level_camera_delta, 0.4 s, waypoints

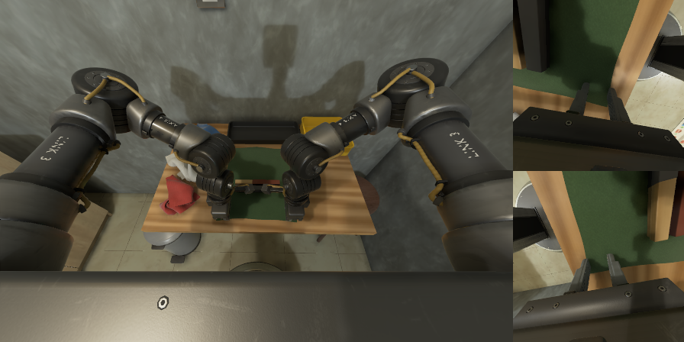R 111 580 229, 0 100 0, 1 0 100, 32. L -104 584 234, 0 100 0, -2 0 -100, 34. Base. Head 0 55. Camera 602, 0 82 57, 100 0 0

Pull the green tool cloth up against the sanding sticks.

R500510500500500500500 L499505501500500500500 B500500500 E504499
